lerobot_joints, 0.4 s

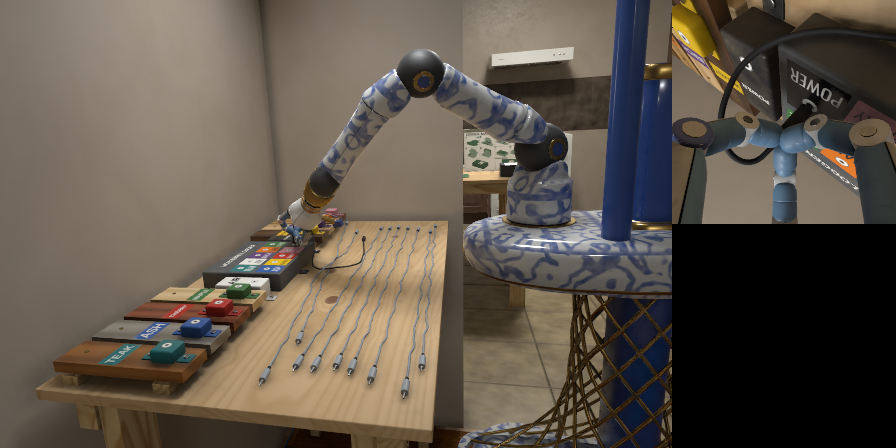R joints -32 54 -31 96 -66 20 8, 685 -44 77, 55 -53 -65, 43 84 -32, 0, tips 0 -9 133, 5 3 130, -8 6 134. Torso joints 580. Base. Camera 244 1155 395, 25 -94 -23, -97 -24 -6
{"j1.pos": -32.2, "j2.pos": 53.8, "j3.pos": -30.6, "j4.pos": 95.6, "j5.pos": -65.7, "j6.pos": 20.4, "j7.pos": 7.8, "grip.pos": 0, "thumb_x.pos": 0.0, "thumb_y.pos": -9.5, "thumb_z.pos": 132.9, "index_x.pos": 4.6, "index_y.pos": 2.7, "index_z.pos": 129.5, "middle_x.pos": -8.1, "middle_y.pos": 5.7, "middle_z.pos": 133.5, "t1.pos": 580.0, "forward.pos": 0.0, "left.pos": 0.0, "turn_left.pos": 0.0}

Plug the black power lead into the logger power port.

{"j1.pos": -32.5, "j2.pos": 55.9, "j3.pos": -31.1, "j4.pos": 94.9, "j5.pos": -66.1, "j6.pos": 19.5, "j7.pos": 9.4, "grip.pos": 0, "thumb_x.pos": 0.0, "thumb_y.pos": 3.3, "thumb_z.pos": 123.3, "index_x.pos": -6.6, "index_y.pos": -4.1, "index_z.pos": 120.0, "middle_x.pos": 8.4, "middle_y.pos": -5.2, "middle_z.pos": 118.6, "t1.pos": 579.5, "forward.pos": 0.1, "left.pos": 0.0, "turn_left.pos": 0.0}
